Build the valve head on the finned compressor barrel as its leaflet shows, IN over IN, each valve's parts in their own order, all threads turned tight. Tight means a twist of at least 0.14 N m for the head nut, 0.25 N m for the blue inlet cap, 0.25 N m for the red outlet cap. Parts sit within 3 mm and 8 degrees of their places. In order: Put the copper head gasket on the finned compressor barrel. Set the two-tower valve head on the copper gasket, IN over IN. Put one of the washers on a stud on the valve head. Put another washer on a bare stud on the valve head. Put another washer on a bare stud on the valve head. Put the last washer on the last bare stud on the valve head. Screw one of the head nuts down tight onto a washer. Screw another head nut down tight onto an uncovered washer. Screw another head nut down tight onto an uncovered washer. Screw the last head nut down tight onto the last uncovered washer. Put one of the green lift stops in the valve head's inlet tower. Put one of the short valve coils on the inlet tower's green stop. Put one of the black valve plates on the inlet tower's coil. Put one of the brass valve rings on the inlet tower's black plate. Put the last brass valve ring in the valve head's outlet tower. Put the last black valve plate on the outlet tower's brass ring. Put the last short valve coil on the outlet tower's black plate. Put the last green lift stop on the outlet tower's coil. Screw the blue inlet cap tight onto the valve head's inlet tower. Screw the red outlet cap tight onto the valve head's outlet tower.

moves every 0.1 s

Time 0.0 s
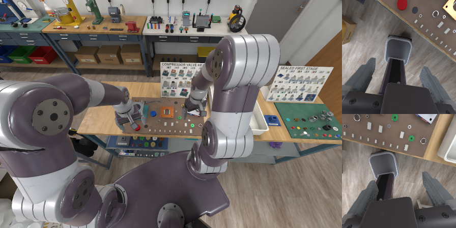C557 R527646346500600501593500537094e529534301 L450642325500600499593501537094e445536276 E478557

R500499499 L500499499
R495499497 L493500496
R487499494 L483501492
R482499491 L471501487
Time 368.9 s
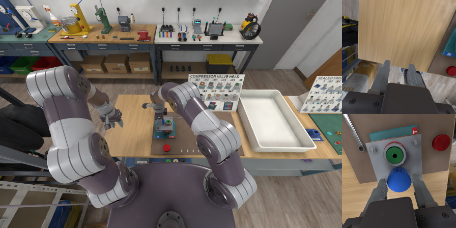C555 R479679363500600500510500400053e508575320 L418664345500600501600500503038e434550306 E500555

R501499499500451500500
R501499499500450501500
R502499499500451501500
R502499499500450501500
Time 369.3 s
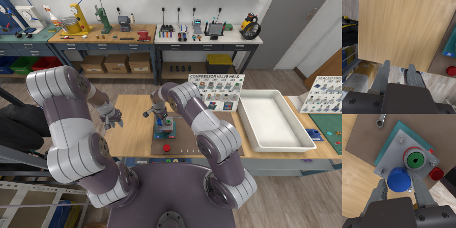C555 R479679363500600500570500428053e509575320 L418664345500600501600500503038e434550306 E500555

R501499499500451500500
R501499499500451500500
R501499498500451500500
R501499498500451500500
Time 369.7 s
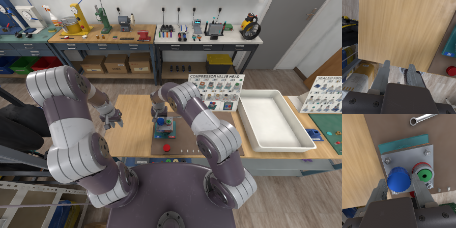C555 R480679363500600500600500506053e509575320 L418664345500600501600500503038e434550306 E500555

R501499499500451501500
R501499499500451501500
R501499499500450500500
R501499499500450500500
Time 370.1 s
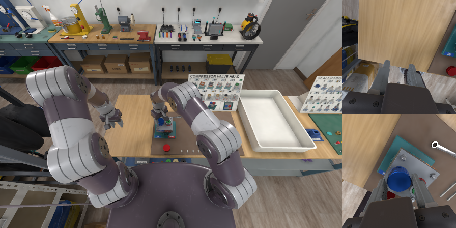C555 R479679363500600500568500573053e508575320 L418664345500600501600500503038e434550306 E500555

R501499499500451500500
R501499499500450500500
R501499499500450501500
R501499499500450501500
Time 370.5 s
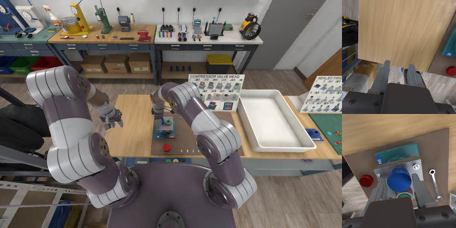C555 R479679363500600500508500600053e509575320 L418664345500600501600500503038e434550306 E500555

R501499499500451500500
R501499499500455500500
R501499499500472500500
R501499499500490500500
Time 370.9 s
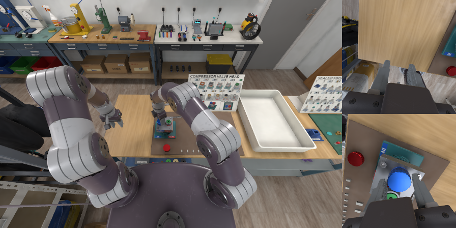C555 R479679363501600500447501585053e508575320 L418664345500600501600500503038e434550305 E500555

hold
hold
R501499499501506500488
R501499499501515500500
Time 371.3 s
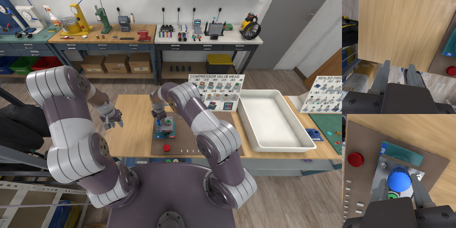C555 R479679363501600500450501587048e508575320 L418664345500600501600500503038e434550305 E500555

R501499499500531500500
R501499499500545500500
R501499499500552500492
R501499499501553500500
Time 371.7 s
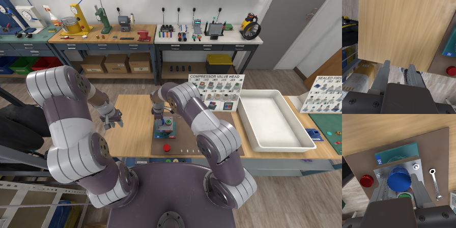C555 R479679363500600499520501598048e508575320 L418664345500600501600500503038e434550306 E500555

R501499499501553500500
R501499499501552500500
R501499499500553499500
R501499499500552499500
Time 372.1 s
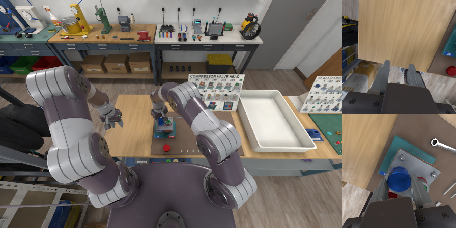C555 R479679363500600499585501553048e508575320 L418664345500600501600500503038e434550305 E500555

R501499499501553499500
R501499499501553499500
R501499499500553499500
R501499499500553499500
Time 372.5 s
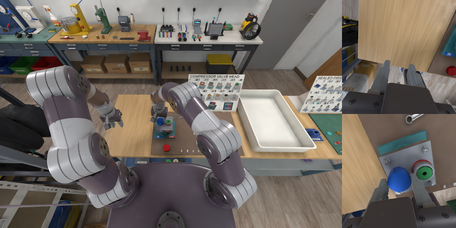C555 R479679363499600500597501475048e509575320 L418664345500600501600500503038e434550306 E500555

R501499499500553499500
R502499499500553499500
R502499499499553499500
R502499499499552499500
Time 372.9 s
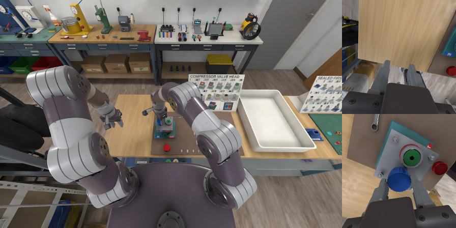C555 R479679363499600501557501418048e509575320 L418664345500600501600500503038e434550306 E500555

R502499499499553499500
R501499499499551499500
R501499499499539499500
R501499499499527500500
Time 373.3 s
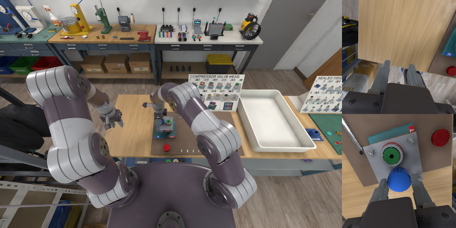C555 R479679364500600501486501401048e508575320 L418664345500600501600500503038e434550306 E500555

R501499499499521501500
R502499499499518501500
R502499499499512500500
R501499499
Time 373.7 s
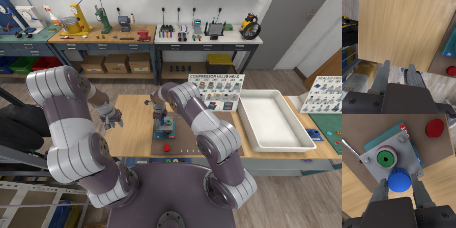C555 R480679363500600500468500405048e508575320 L418664345500600501600500503038e434550306 E500555

hold
hold
R501499499500502500510
R501499499500502500506
hold
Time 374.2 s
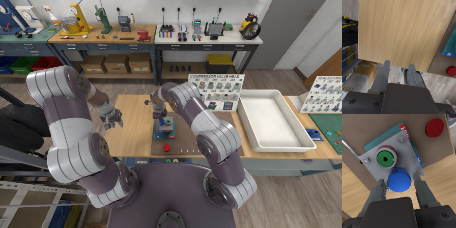C555 R480679363500600500466500406056e508575320 L418664345500600501600500503038e434550306 E500555

hold
R501498499
R501496499
R501493499
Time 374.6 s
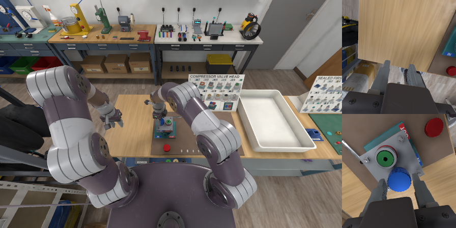C555 R479678363500600500466500406054e508575320 L418664345500600501600500503038e434550305 E500555

R501490499
R501490499
hold
hold
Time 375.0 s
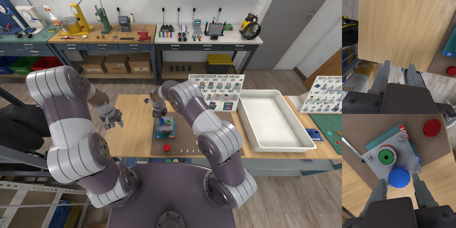C555 R480675363500600500466500406054e509573319 L418664345500600501600500503038e434550306 E500555

hold
hold
R502491492500500501506
R504484483500499501500
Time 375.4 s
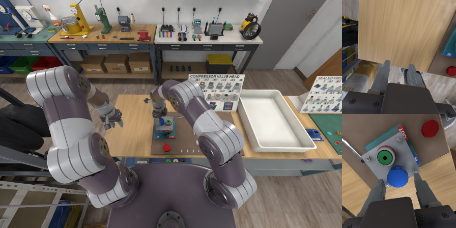C555 R480674362500600500466500406060e509571318 L418664344500600501600500503038e434550305 E500555

R507490469500497500500
R510501457500496499500
R511508452500495500500
R511514452500494500500
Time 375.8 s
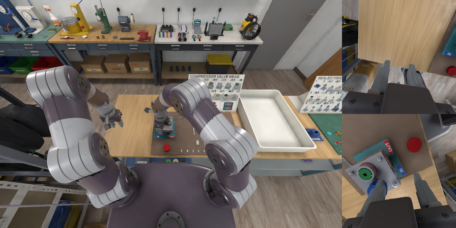C555 R483673346500600501471501404060e511563310 L418664345501600501600499503038e434550306 E500555

R510521456499493500500
R509528460499493500500
R508536469500494500500
R506541479500495500500
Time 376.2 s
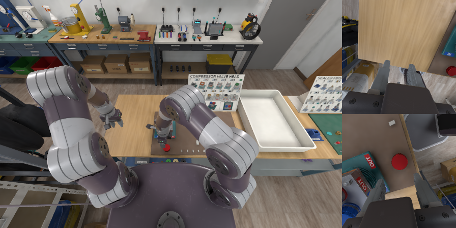C555 R487689328500600501482501402060e507566306 L418664345500600501600500503038e434550306 E500555

R503537488499497500500
R502530495500498500500
R501516498
hold
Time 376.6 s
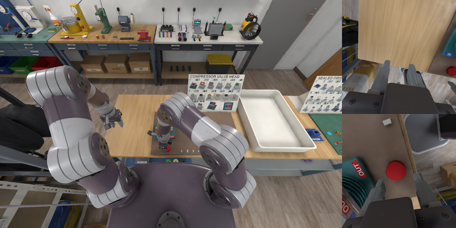C555 R487699326500600500485500401060e503576309 L418664345500600501600500503038e434550306 E500555

hold
hold
R501508503500501500500
R502516506
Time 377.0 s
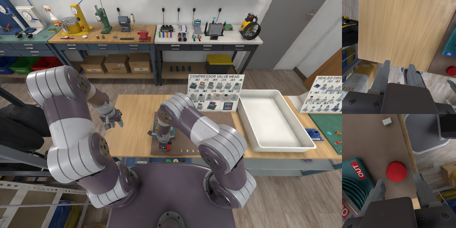C555 R487702327500600500484500401060e503577310 L418664345500600501600500503038e434550306 E500555

R502516504499501501500
R501512500
R501510499
R501508498501500500500
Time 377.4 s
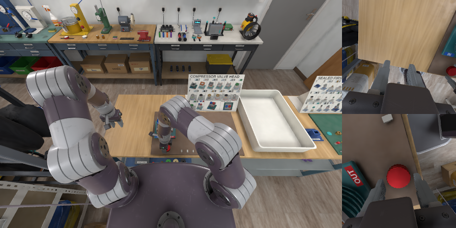C555 R487708328500600499483499401060e502583313 L418664345500600501600500503038e434550306 E500555

R501506499
R500504499
hold
hold
hold
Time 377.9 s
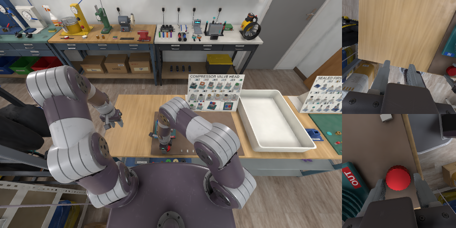C555 R487709328500600500483500401060e501585313 L418664345500600501600500503038e434550306 E500555

R501499499500500500481
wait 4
R501499499500500500491
hold
hold
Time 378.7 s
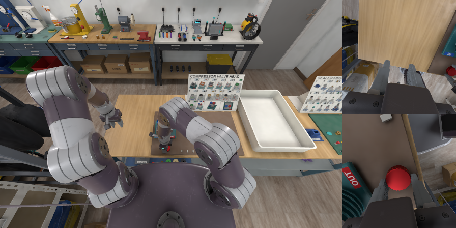C555 R487709328500600500483500401049e501585313 L418664345500600501600500503038e434550306 E500555

R501491500500490500500
R501483500500478500500
R502480500500466500500
R502481500500456500500
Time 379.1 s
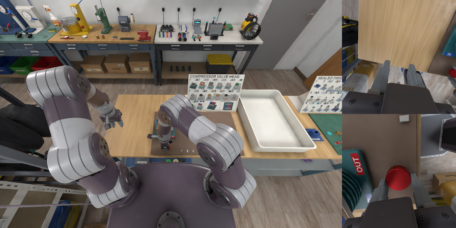C555 R487705328500600500507500400049e503580311 L418664345500600501600500503038e434550306 E500555

R501483501499452500500
R501485502499451500500
R501486503500451501500
R502486504500451500500
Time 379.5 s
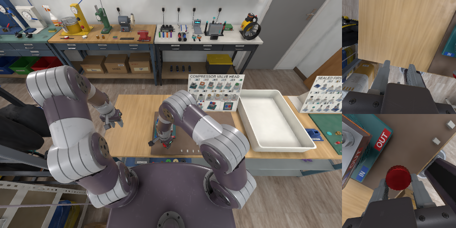C555 R487698329500600500572500431049e505574310 L418664345500600501600500503038e434550306 E500555

R502486504500451500500
R502487505499451500500
R502488505499450500500
R502488506500450500500
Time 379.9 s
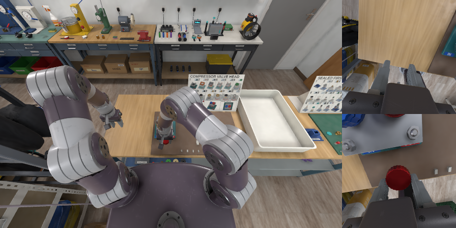C555 R488692332500600499600500499049e507570310 L418664345500600501600500503038e434550306 E500555

R502489506500450500500
R502489506500450500500
R503489507500450500500
R503490508500452501500
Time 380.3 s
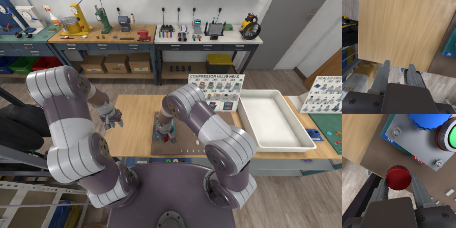C555 R489687335501600500566500575049e509567310 L418664345500600501600500503038e434550306 E500555

R503490509500451501500
R503490510500450500500
R503491511500450500500
R503491511500451500500
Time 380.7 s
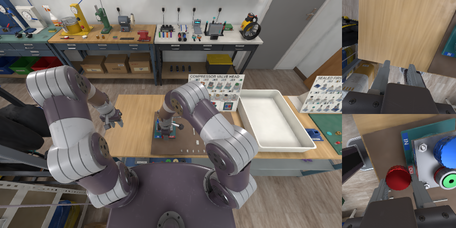C555 R489683339500600500505500600049e511566311 L418664345500600501600500503038e434550306 E500555

R503491512501451501500
R504490514501452501500
R505486521500458500500
R506482528500468500500
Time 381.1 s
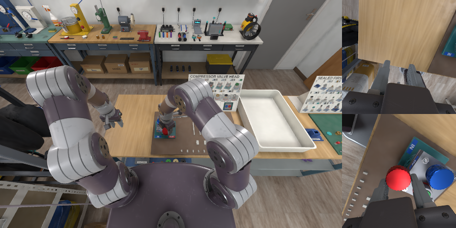C555 R491678347500600500432500573049e514564313 L418664345500600501600500503038e434550306 E500555

R508482536500482500500
R509485540501494500500
R507496531
R504507518
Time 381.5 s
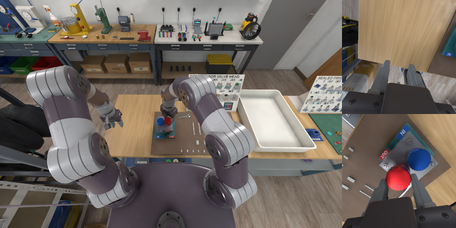C555 R494673363500600500421500561049e517567318 L418664345500600501600500503038e434550305 E500555

R502507507
hold
R501500498
hold
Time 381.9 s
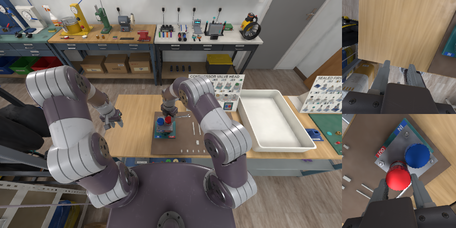C555 R494675365500600501421500561049e517569320 L418664345500600501600500503038e434550305 E500555

hold
R500503499499500500500
R500506499
R500505499
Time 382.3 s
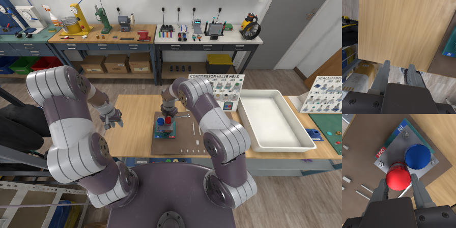C555 R494677365500600500421501561049e517570321 L418664345500600501600500503038e434550305 E500555

R501504499
R501504498
R501505499
R501503499
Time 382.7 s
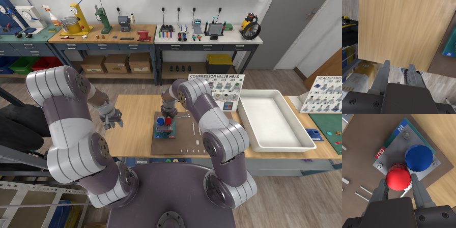C555 R494679365500600500421500561049e516572321 L418664345500600501600500503038e434550306 E500555

hold
hold
R502500498500521500500
R503500497500542500500
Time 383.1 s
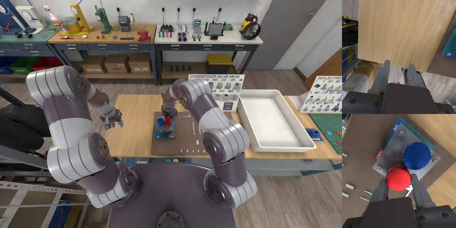C555 R494679365500600500436500577049e516572321 L418664345500600501600500503038e434550306 E500555

R503500496500549500500
R502500495500550500500
R502500495500550500500
R501500495500549500500
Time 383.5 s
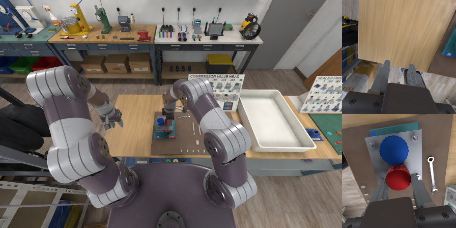C555 R495679363499600500507500600049e517570321 L418664345500600501600500503038e434550306 E500555

R500500495500549499500
R500500495500549499500
R499500496500549500500
R498500496500545500500
